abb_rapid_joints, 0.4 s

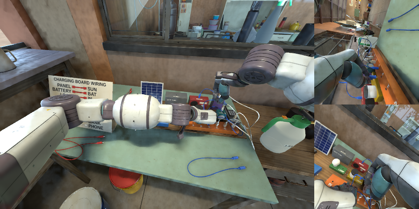R joints 117 60 -84 122 58 -78 65, 702 -217 232, 0 -1 -100, 100 -1 0, 0, tips 24 48 134, 28 64 135, 9 55 80. L joints 100 28 -90 113 21 -40 4, 698 -185 109, 72 -16 -67, 6 98 -17, 0, tips 21 -47 153, 25 -68 155, 9 -55 79. Torso joints 406. Base. Camera 230 11 585, 75 10 -66, 14 -99 0
T_ROB_R: MoveAbsJ [117.4,59.9,-83.6,122.2,57.9,-78.2,64.8], vmax, fine, tool0;
T_ROB_R: g_MoveTo 0.0;
T_ROB_R: Set_thumb [23.8,47.7,134.0];
T_ROB_R: Set_index [28.1,63.9,135.4];
T_ROB_R: Set_middle [8.8,55.3,79.9];
T_ROB_L: MoveAbsJ [99.6,27.9,-89.7,113.3,20.8,-39.6,4.2], vmax, fine, tool0;
T_ROB_L: g_MoveTo 0.0;
T_ROB_L: Set_thumb [20.8,-47.2,153.1];
T_ROB_L: Set_index [24.6,-67.9,155.0];
T_ROB_L: Set_middle [8.9,-54.9,78.9];
Set_torso [405.8];
Set_base [0.0,0.0,0.0];

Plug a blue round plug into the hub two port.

T_ROB_R: MoveAbsJ [116.8,59.9,-83.7,122.3,57.3,-77.8,65.0], vmax, fine, tool0;
T_ROB_R: Set_thumb [24.9,52.5,131.7];
T_ROB_R: Set_index [28.9,60.0,133.3];
T_ROB_R: Set_middle [8.7,55.1,80.2];
T_ROB_L: MoveAbsJ [99.0,28.0,-89.6,113.0,20.4,-39.1,4.3], vmax, fine, tool0;
T_ROB_L: Set_thumb [22.2,-56.4,150.3];
T_ROB_L: Set_index [26.1,-58.7,152.0];
T_ROB_L: Set_middle [8.9,-54.9,78.8];
Set_base [0.1,0.0,0.0];
